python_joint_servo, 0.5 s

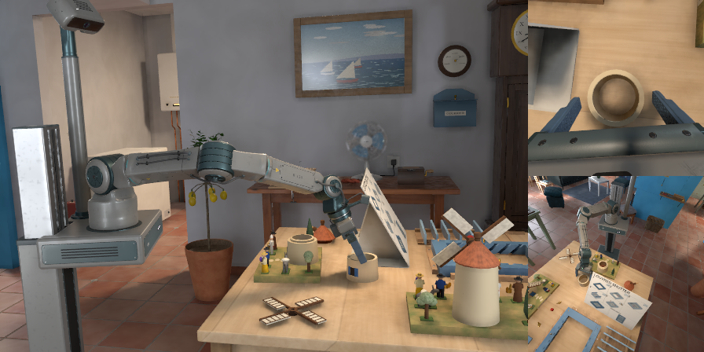R joints -147 -81 -117 65 -85 49 40, 804 -66 878, 42 -3 -91, -9 -100 -1, 110. Torso joints 592. Base. Camera 479 -1531 1347, 3 99 -15, 100 -4 -4
arm.servo_j([-2.569, -1.407, -2.045, 1.138, -1.487, 0.860, 0.699])
arm.gripper.move(0.110)
torso.move(0.592)
base.move(0.000, 0.000, 0.000)

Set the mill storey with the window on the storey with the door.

arm.servo_j([-2.613, -1.463, -2.099, 1.058, -1.473, 0.805, 0.671])
